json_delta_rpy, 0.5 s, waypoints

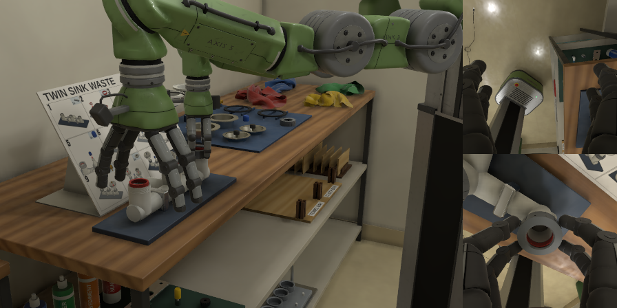R 481 -242 99, 0 0 -100, -18 -98 0, 47, tips 19 -32 146, 18 31 146, -18 32 146, -18 -31 146. L 679 270 212, 0 0 -100, 62 -78 0, 126, tips 18 74 147, 18 -74 147, -18 -74 147, -18 74 147. Base. Camera 774 990 492, -28 -91 -31, -96 29 0

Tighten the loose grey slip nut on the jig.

{"right": {"position": {"x": -0.1, "y": -0.5, "z": -0.4}, "rotation": {"roll": 0.0, "pitch": 0.2, "yaw": 0.7}, "grip": 0.22, "thumb": {"thumb_x": 0.0, "thumb_y": 6.5, "thumb_z": -0.8}, "index": {"index_x": 0.0, "index_y": -9.4, "index_z": -1.8}, "middle": {"middle_x": 0.0, "middle_y": -9.3, "middle_z": -1.9}, "ring": {"ring_x": 0.0, "ring_y": 9.3, "ring_z": -1.8}}, "left": {"position": {"x": 0.2, "y": -0.1, "z": -0.1}}, "base": {"forward": 0.0, "left": 0.1, "turn_left": 0.0}}
